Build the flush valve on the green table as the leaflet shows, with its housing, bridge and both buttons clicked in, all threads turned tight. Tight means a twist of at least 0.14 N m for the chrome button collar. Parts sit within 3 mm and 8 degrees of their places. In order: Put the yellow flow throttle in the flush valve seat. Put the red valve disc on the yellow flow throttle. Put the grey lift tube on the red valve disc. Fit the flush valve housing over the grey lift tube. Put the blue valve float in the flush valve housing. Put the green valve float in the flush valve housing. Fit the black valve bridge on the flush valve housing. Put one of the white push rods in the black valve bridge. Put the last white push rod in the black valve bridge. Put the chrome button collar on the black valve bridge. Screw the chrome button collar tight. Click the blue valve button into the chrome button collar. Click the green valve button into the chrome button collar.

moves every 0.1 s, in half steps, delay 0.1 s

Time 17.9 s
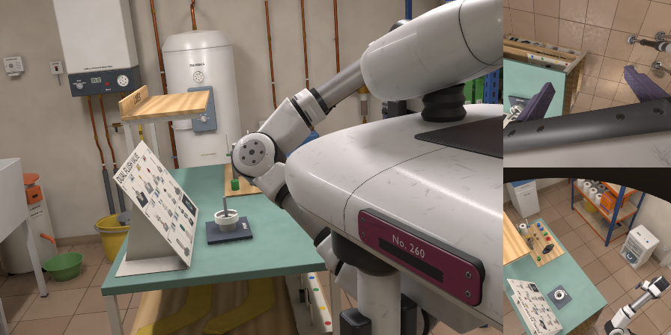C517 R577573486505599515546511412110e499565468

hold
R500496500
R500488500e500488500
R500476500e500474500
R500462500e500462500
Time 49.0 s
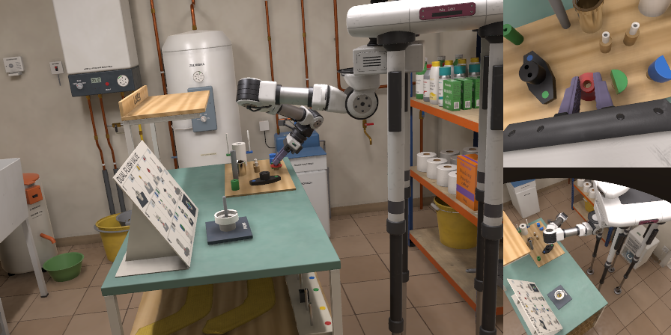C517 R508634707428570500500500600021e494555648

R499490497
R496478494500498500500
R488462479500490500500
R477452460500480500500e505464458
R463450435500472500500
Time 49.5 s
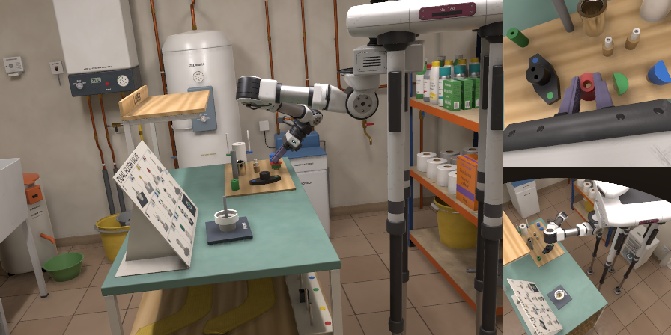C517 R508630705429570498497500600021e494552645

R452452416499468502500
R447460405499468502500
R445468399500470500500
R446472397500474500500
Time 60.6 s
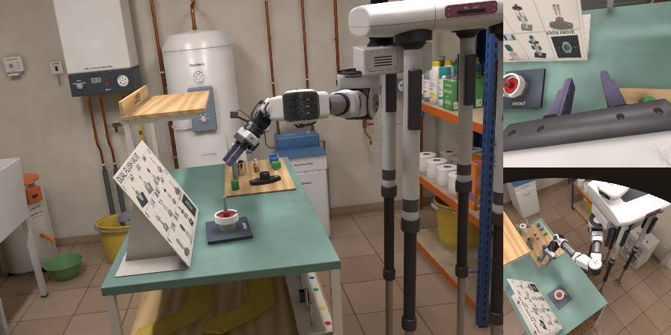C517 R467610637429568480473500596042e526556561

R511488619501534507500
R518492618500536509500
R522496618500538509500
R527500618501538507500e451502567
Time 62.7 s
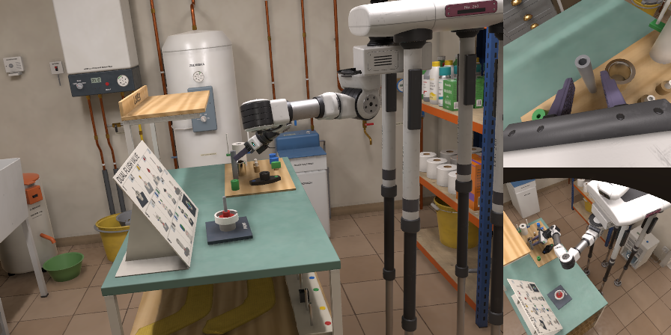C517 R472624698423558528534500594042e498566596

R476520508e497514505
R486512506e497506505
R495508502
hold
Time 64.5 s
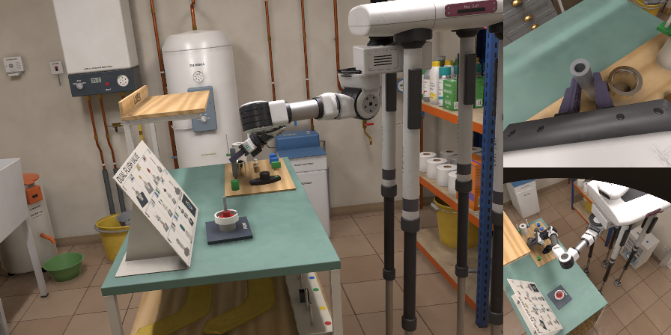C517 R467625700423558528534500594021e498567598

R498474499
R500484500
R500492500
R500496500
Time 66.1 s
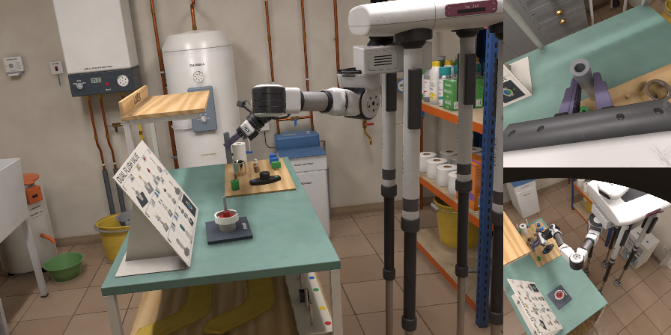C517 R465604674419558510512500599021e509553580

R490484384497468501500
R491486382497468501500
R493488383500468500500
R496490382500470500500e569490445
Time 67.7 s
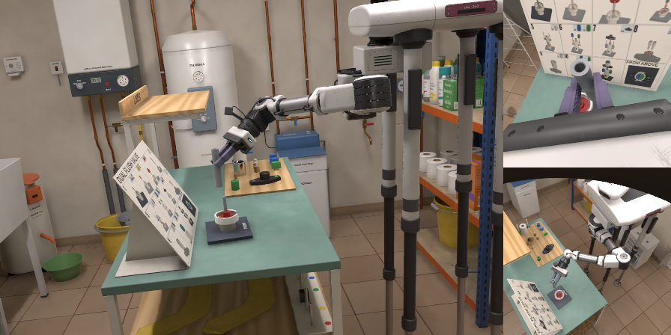C517 R464598582427558463455500589021e572551543

R504506487
hold
hold
hold
R503500495
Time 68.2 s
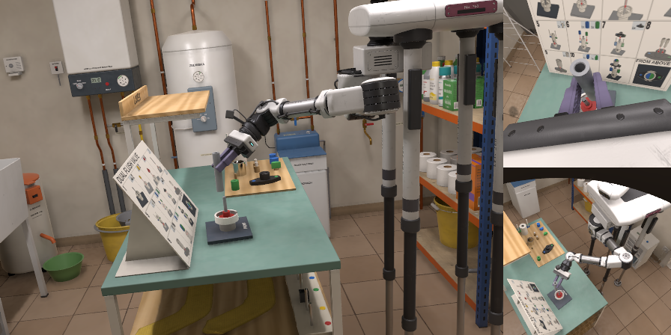C517 R464599578427558463454500589021e576552542

R507502486
R513506478e530498499
R515510474e534500499
R510512480
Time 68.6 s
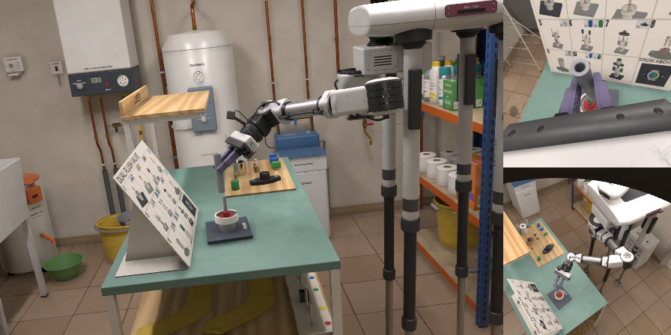C517 R466600575427558463454500589021e579552542

R504512491
R502512496
R500512500
R500510500
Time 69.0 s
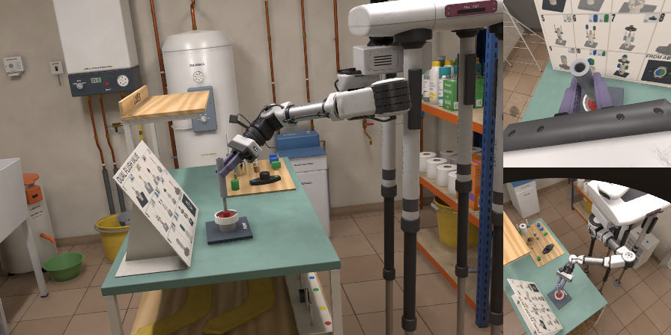C517 R467602572427558463454500589021e582553542

R500508500
hold
hold
hold
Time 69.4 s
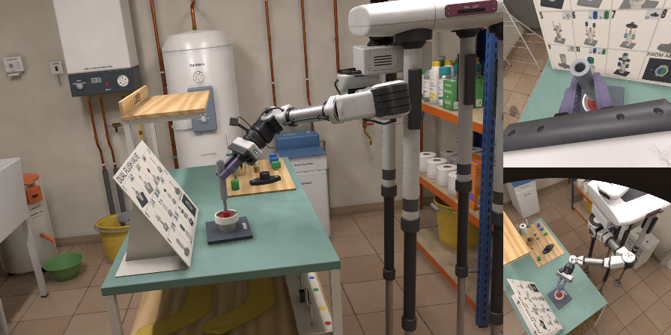C517 R467604572427558463454500589021e582555542

R500504500
R500512500
R500522500
R500528500
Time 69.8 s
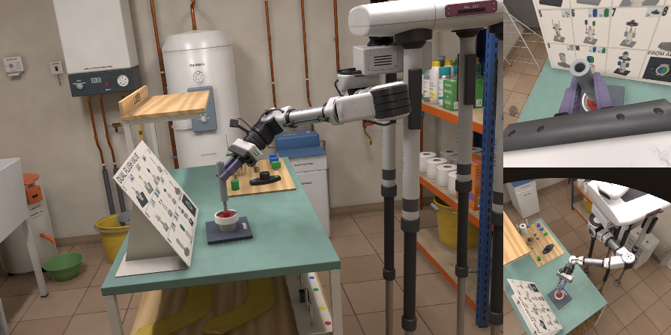C517 R467605572427558463454500589021e582555541

R499532502e495516497
R499530502
R500524500
R500516500
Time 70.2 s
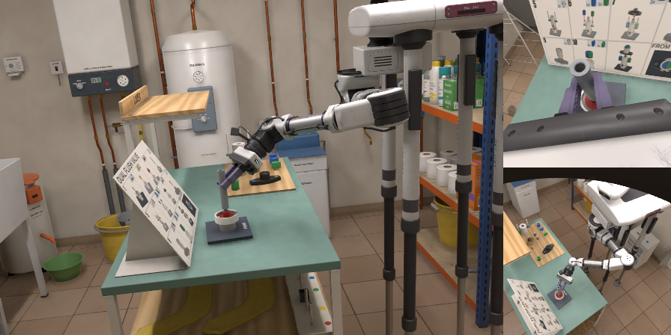C517 R467612572428558462454500589021e581559541

hold
R500502500502500501516
hold
hold
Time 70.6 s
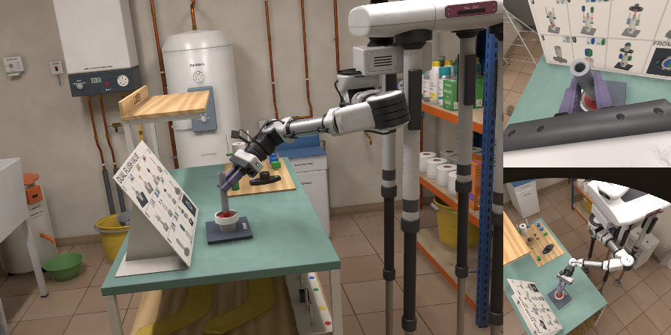C517 R467613572427558463454500589023e581561541

hold
hold
hold
hold
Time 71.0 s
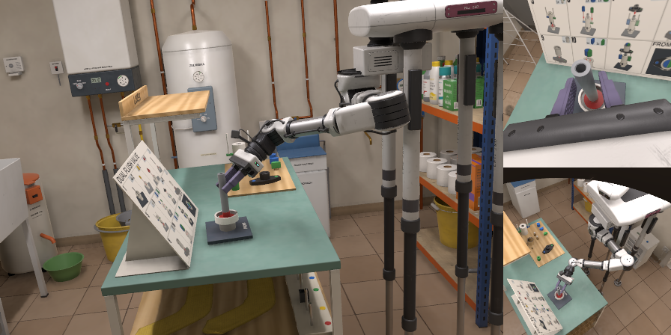C517 R467613572427558463454499589037e581561541

hold
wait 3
R509496504
R519490512
R531482518
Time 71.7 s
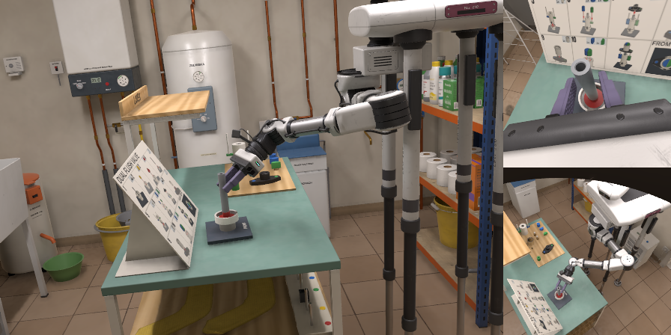C517 R468613573427558463454499589037e581561541

R539476519500502500540
R536470518499504497540
R526466511501508494540e534454508
R508456502503520490540e544436515
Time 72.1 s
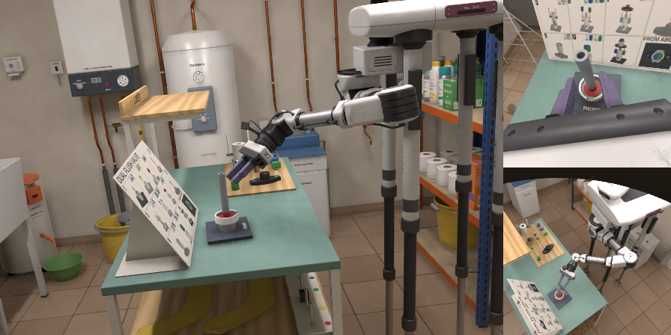C517 R475607577427559464456500590038e587558541

R492448494504530487533
R484446497505534485500
R481448502504536487500e523448520
R482452514503538486500e513476509
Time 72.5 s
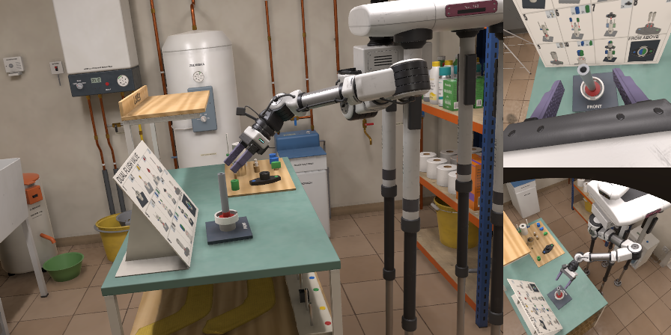C517 R474597577428567481475500597078e595543545

R485456522502538487500e500488504
R490462533502538487500
R493468541501538489500
R498470550499540488500
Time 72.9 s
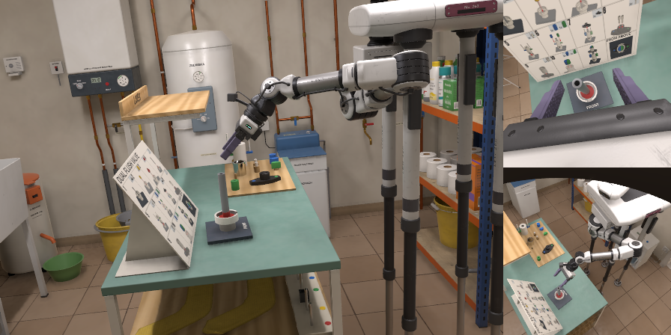C517 R471588582432573502502500600078e596539547

R500472554498540490500
R504476560498540490500
R508480566496538489500
R511480572495538491500
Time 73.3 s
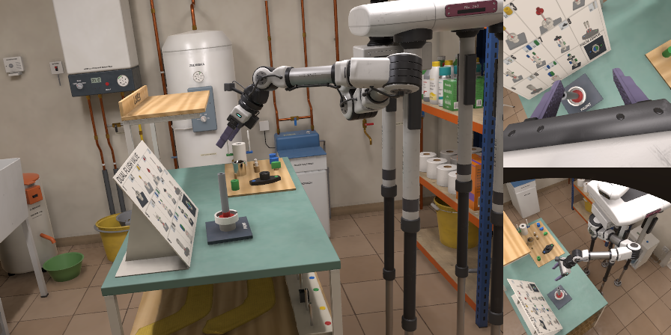C517 R472582594440578520530500595078e591540546

R513482578495538491500
R518486582495538491500
R520486586495538491500
R525488590494538490500
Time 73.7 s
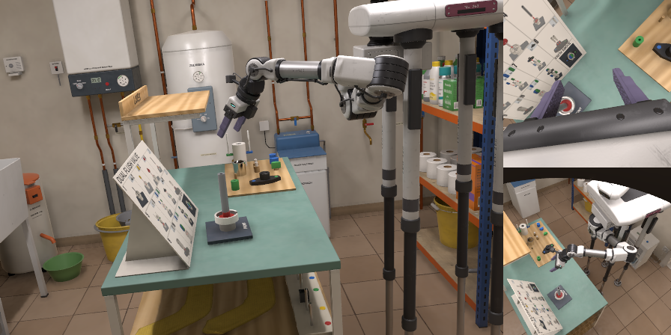C517 R475579610452582531555500583078e582540545

R528490596493540492500
R533494601493540492500
R536496604493538492500
R538498608491536491500e412494521
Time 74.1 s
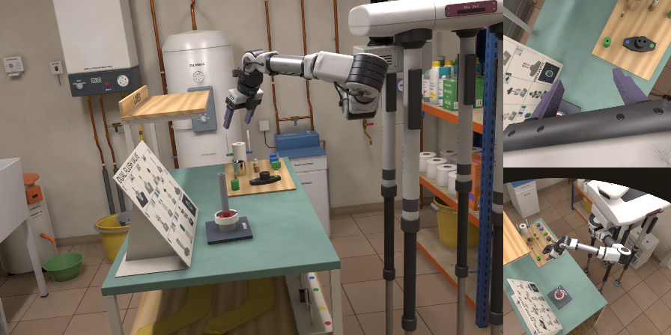C517 R481577631468586539576500565078e569538547

R539500611488538492500e397502527
R537502610488538492500e393498536
R536504609487538494500e385502548
R532506607489536495500e386500560
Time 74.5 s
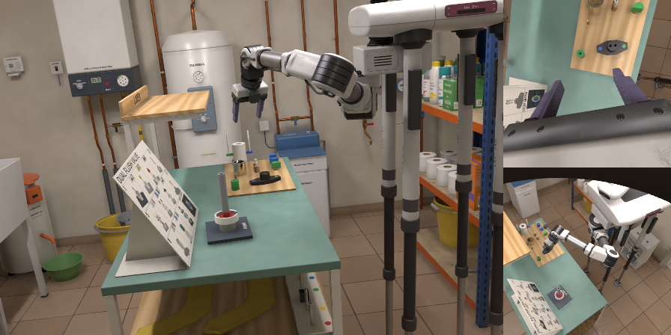C517 R489577653483591538591499542078e549537553

R527510604488536496500e383510570
R520510599487538496500e387510580
R518512596486538497500e400500589
R512512588486536497500
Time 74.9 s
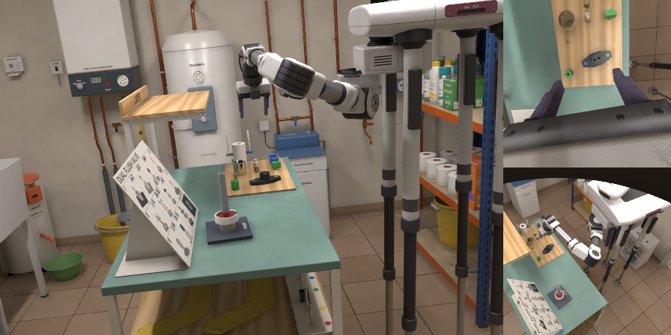C517 R495578675495595532599499516078e525538567

R508512584487536500500e420504594
R500514580487538500500e421524597
R495516578488538501500e434520599
R490516575487536503500e450506598
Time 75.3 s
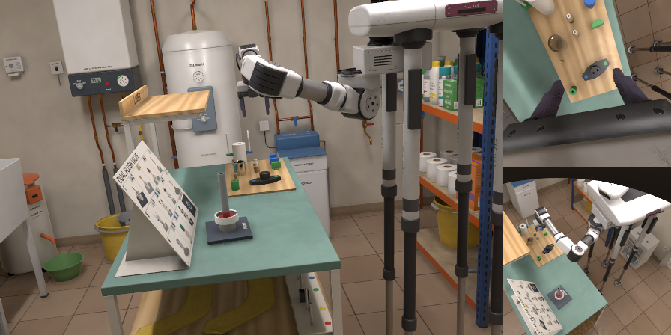C517 R496581692503598522599499489078e508539588

R489516573487536505500
R485516571487538505500
R479518570488538505500
R476520571491538505500
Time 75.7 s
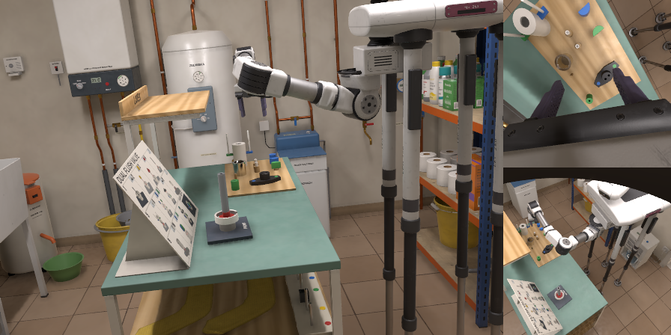C517 R494584707505599511593499463078e499539608

R474522570490538506500
R470524570490538506500
R466524573492538507500
R463528575495538506500
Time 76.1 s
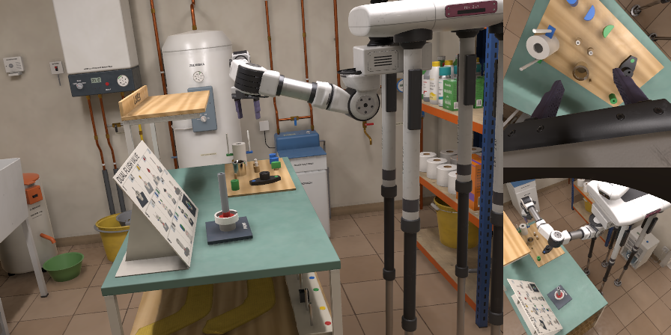C517 R488589722504600503580499439078e496541628

R458532575495540506500
R453540577497540505500e506518592
R450544578498538504500
R455546569501532503500
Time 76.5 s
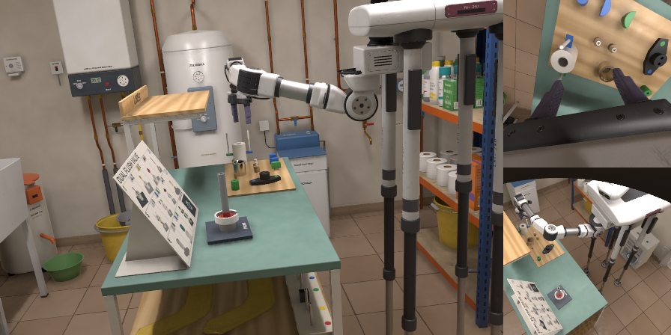C517 R480596738501600499559499419078e496546647

R465548554501524503500
R476540531502514501500
R488528514502506501500
R496514504
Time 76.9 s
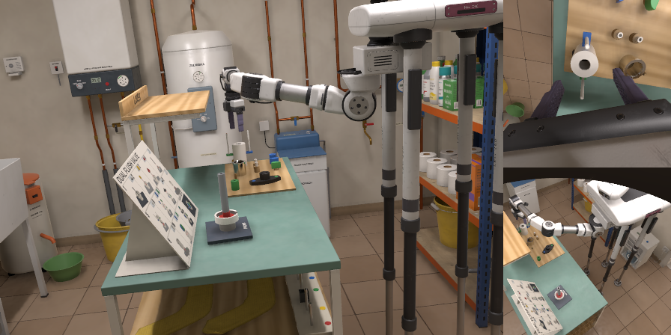C517 R473605748501600499546499411078e498552661

hold
R498500499500500500500
hold
hold
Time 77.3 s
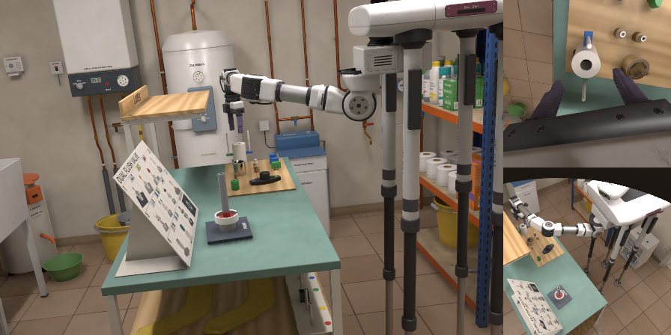C517 R473606748500600500546500411078e498553661

R502504501
R502512501
R502524501
R502532501
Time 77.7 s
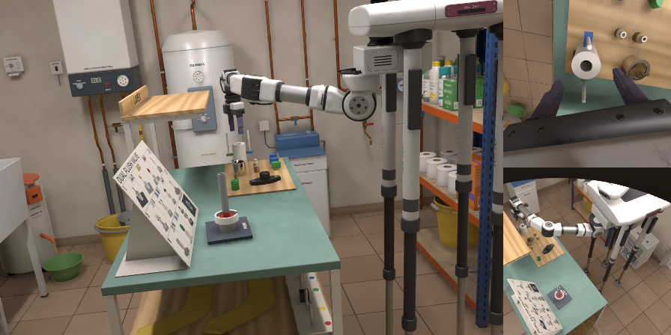C517 R473607748500600500546500411078e498553661

R503540504
R503546504
R502548501
R502546501
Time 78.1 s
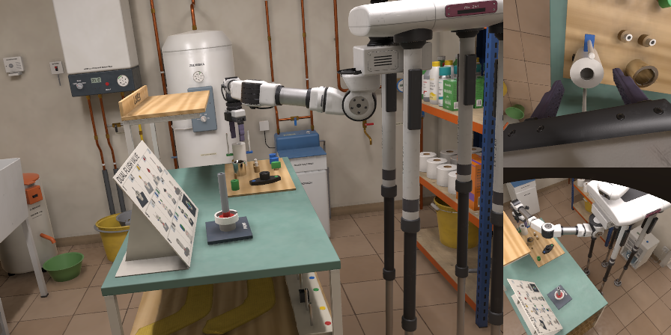C517 R474616748501600500546499411078e497557661

R500540500
R500534500
R500524500
R500516500
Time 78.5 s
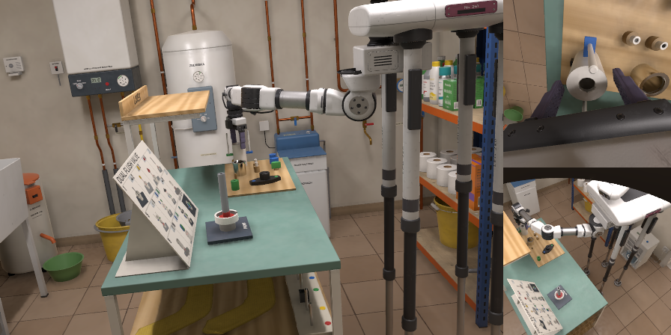C517 R474624749500600500546499411078e497561661

hold
R500502500
R500500500502500501468
hold
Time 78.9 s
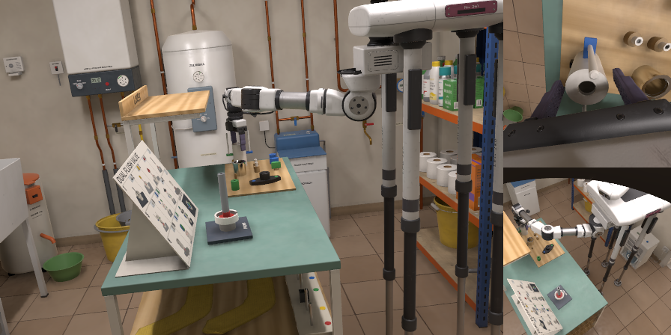C517 R474625749500600500546500411078e497562661

hold
hold
hold
hold
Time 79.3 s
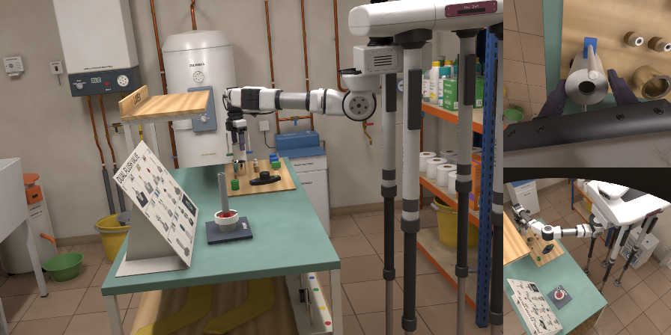C517 R474625749500600500546500411057e497562661

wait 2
R500498500
R500494500
R500486500
R500474500
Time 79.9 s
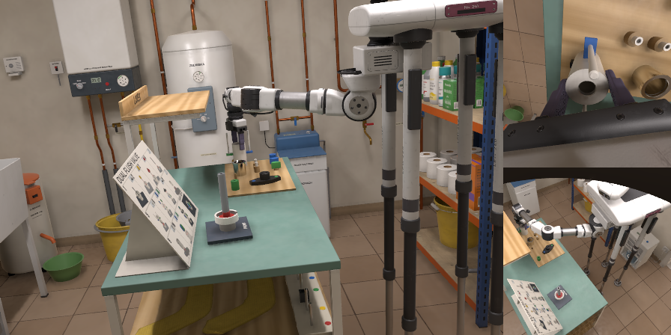C517 R474625749500600500546500411057e497562661

R500466500
R500468500
R500478500
R500490500
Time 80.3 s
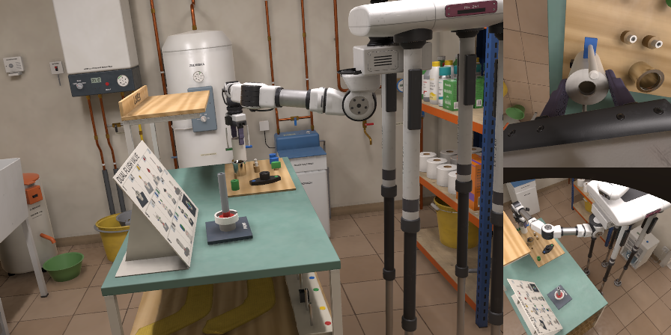C517 R474619749500600500546500411057e497559661

R500496500
hold
hold
R501490498499498502500
R504478496499494502500
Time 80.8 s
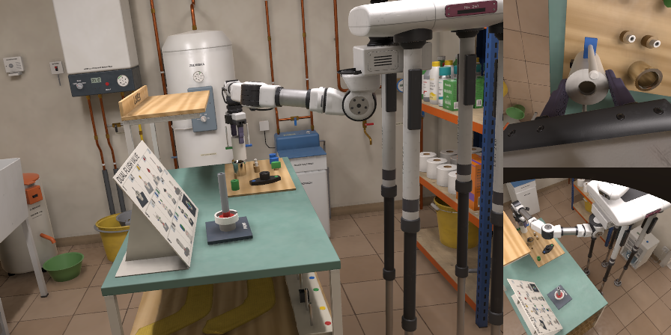C517 R474618749500600500546500411057e497559661

R513460487500484500500
R525448477500474500500
R529444468500466500500
R530448461500462500500
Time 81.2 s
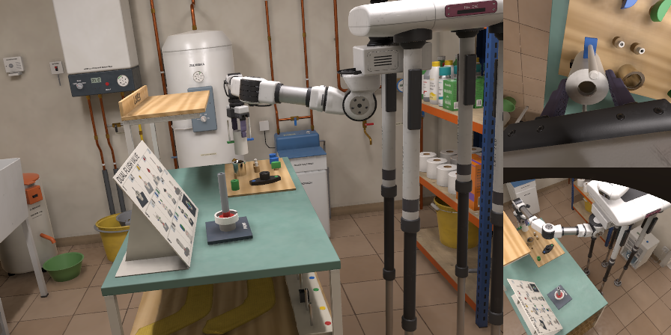C517 R477609745499600500558501418057e496554657

R527456458501460498500
R527460455501460498500
R523462453500460500500
R521462452500460500500
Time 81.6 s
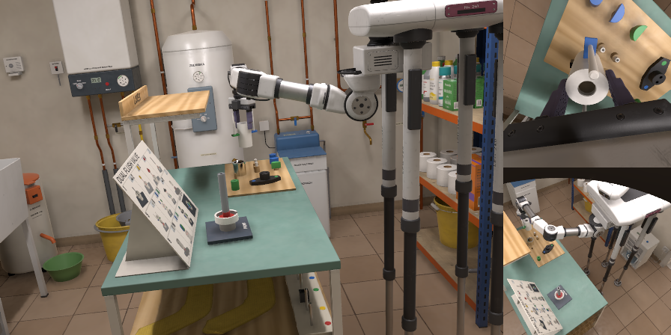C517 R483600736499600500578501438057e496547647

R518464451498460499500
R517468448499460497500
R515468447501462498500
R511470445500460500500
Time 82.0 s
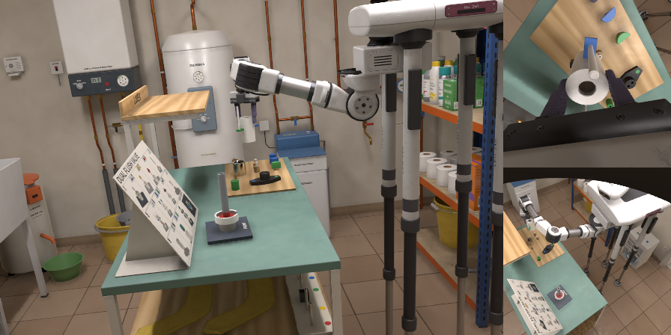C517 R486593726500600500593500463057e496541637

R511470445500460500500e504490446
R509470444500460500500e502498450
R508472444500460500500
R508472444500460500500
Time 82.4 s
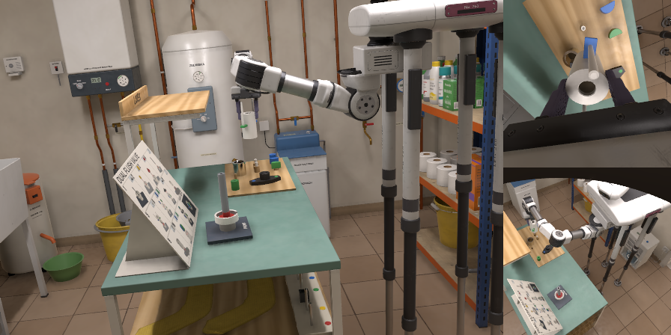C517 R488587714499600500600501491057e497538626

R509474442500460500500e513486446
R507472441500460500500e508506448
R505476440500460500500e509508446
R502476441500460500500e518492446
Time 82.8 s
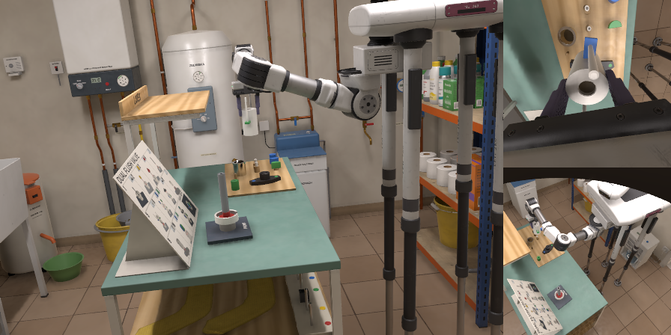C517 R490582702499600500598501520057e499536614

R503474439498460499500
R503474439499460497500
R501478438501460498500
R500478437500462500500
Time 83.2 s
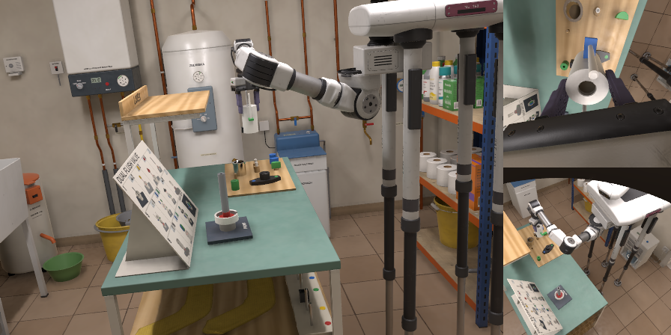C517 R490577689500600500588501547057e504533603

R498478437500462500500
R498478437500460500500e527500449
R498480437500460500500e520516450
R496480436500460500500e524512452
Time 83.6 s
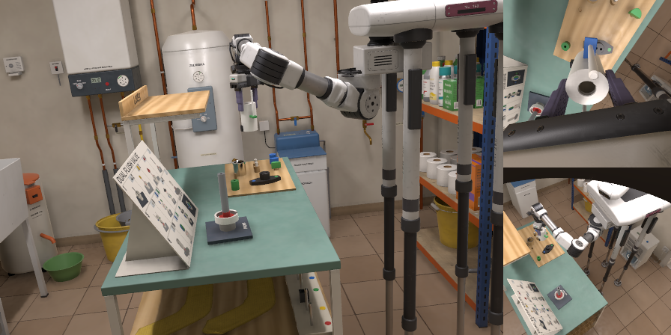C517 R490572676499600500571501570057e510531591

R494480435500460500500
R494480435498460499500
R494482435498460499500
R493484437500460500500
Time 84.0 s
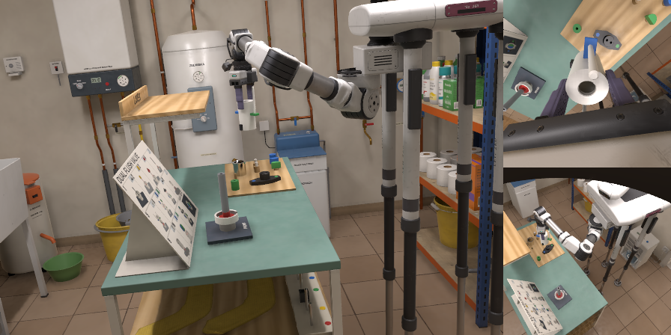C517 R489568663500600499549501587057e517531581

R493486437500460500500
R492486436500460500500
R491486437500460500500
R490486439500460500500
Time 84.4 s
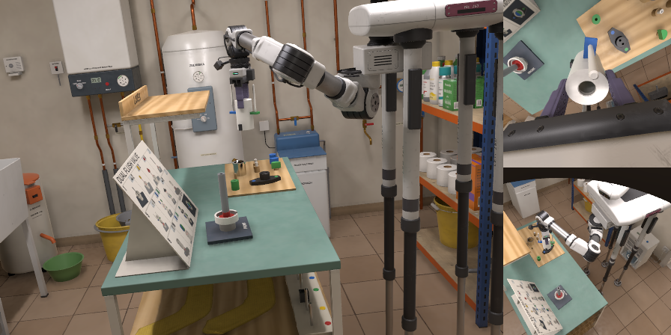C517 R487565650500600500521500598057e526529572

R492488440500460500500
R490488439500460500500
R490490439500460500500
R491492442498460499500
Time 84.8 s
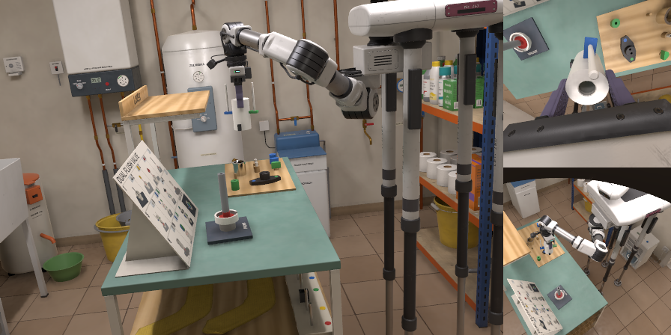C517 R485563637500600500492500600057e535527566

R490492444498462499500
R489492446500462500500
R489494446499460502500
R491494446499460502500e529498487
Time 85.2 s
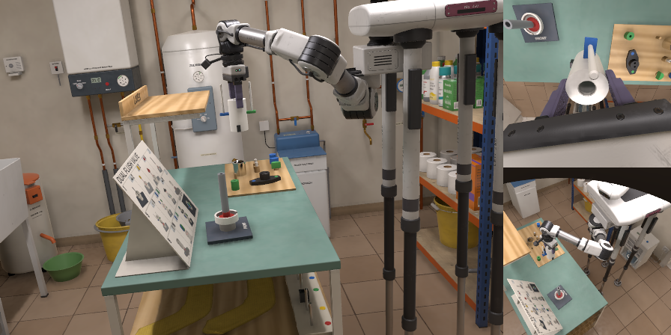C517 R483561625500600500465500594057e542525562

R490494448500460500500e513520482
R489496450500460500500e507526481
R489498450500460500500
R490498453500460500500
